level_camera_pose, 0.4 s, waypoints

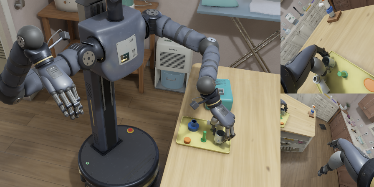R -230 617 725, 0 100 0, 73 0 -68, 96, tips 15 -12 123, 21 106 124, 4 106 125, -13 107 122, -28 104 102. L 316 917 870, 0 100 0, -73 0 68, 31, tips 15 -24 124, 24 -70 125, 6 -70 125, -9 -40 59, -21 -39 53. Base. Camera 966, 0 62 78, 100 1 0
R443654431500600500573500432096t500500500i500500500m500500500r500500500l500500500 L579729468500600500427500568031t500500500i500500500m500500500r500500500l500500500 B500500500

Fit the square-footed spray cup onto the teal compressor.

L580719470500600500427500568017t501483496i499509498m500509497r499499498l500499498
